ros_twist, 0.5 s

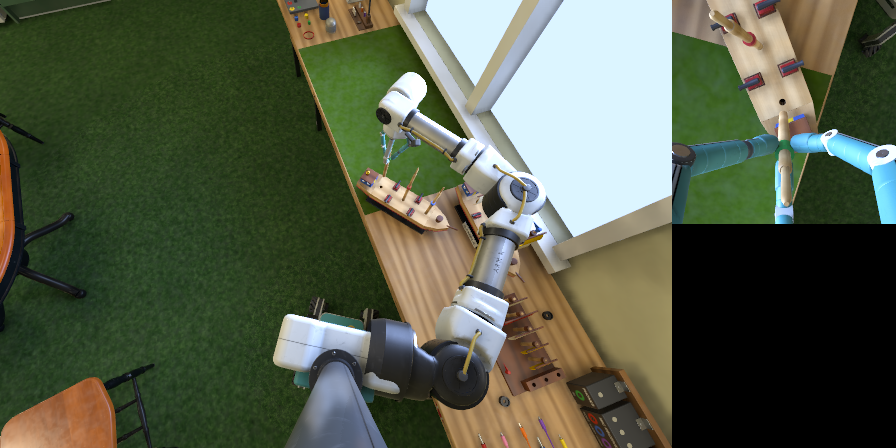R 653 -47 298, -1 0 -100, -27 96 0, 12, tips 0 -11 201, 11 7 201, -11 7 201. Base. Camera 35 7 1192, 35 8 -93, 21 -98 0

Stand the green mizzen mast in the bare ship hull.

twist: {linear: {x: -0.001, y: 0.001, z: -0.073}, angular: {x: 0.00, y: 0.00, z: 0.00}}
gripper: {position: 0.000}
thumb: {thumb_x: 0.000, thumb_y: 0.000, thumb_z: 0.000}
index: {index_x: 0.000, index_y: 0.000, index_z: 0.000}
middle: {middle_x: 0.000, middle_y: 0.000, middle_z: 0.000}
cmd_vel: {linear: {x: 0.000, y: 0.000}, angular: {z: 0.000}}
